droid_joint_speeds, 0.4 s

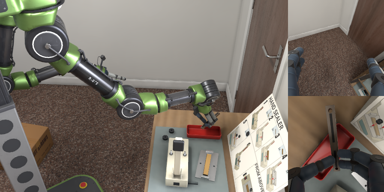R joints 14 30 60 32 -90 65, 676 -325 82, 24 -15 -96, 9 -98 18, 5, tips 0 -11 129, 12 11 131, -12 11 131. L joints -1 -29 122 39 -38 69, 470 206 157, 78 26 -57, 31 -95 0, 126, tips 0 75 145, 12 -74 147, -12 -74 147. Torso joints 669. Base. Camera -88 -1039 1010, 41 69 -60, 84 -54 -3

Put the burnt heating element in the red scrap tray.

[0.00, -0.02, -0.01, 0.13, 0.52, 1.10, 1.00, 0.000, 0.000, 0.000, 0.000, 0.000, 0.000, 0.000, 0.000, 0.000, 0.00, 0.00, 0.00, 0.00, 0.00, 0.00, 0.00, 0.000, 0.000, 0.000, 0.000, 0.000, 0.000, 0.000, 0.000, 0.000, 0.000, 0.000, 0.000, 0.000]
